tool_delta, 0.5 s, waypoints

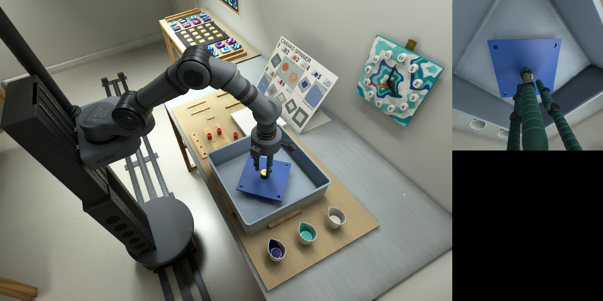R 76 808 563, 0 100 0, -37 0 93, 40. Base. Camera 1737, -7 77 63, 100 9 0

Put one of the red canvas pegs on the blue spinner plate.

R500499482500500500500 B500500500
